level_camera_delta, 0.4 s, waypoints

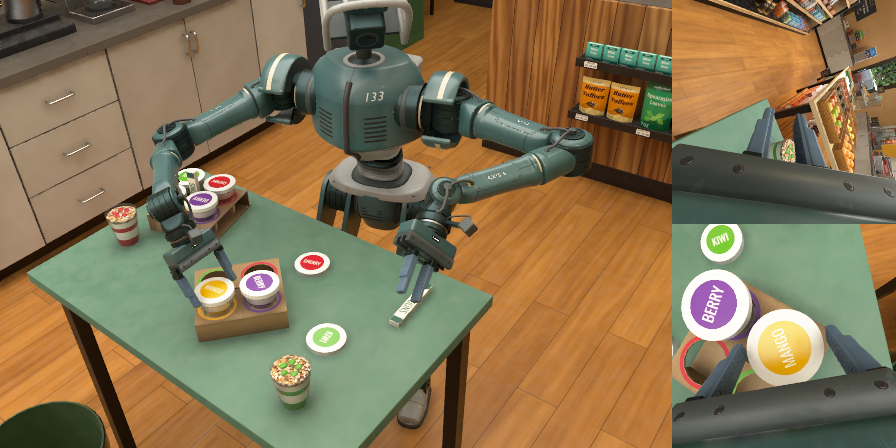R -323 943 1099, 39 87 -31, -61 0 -79, 95. L 84 809 910, -38 41 -83, -73 -69 -1, 24. Base. Camera 1048, -4 58 81, 100 6 0

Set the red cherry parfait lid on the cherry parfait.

R502482509500498500509 L500500500 B500500500
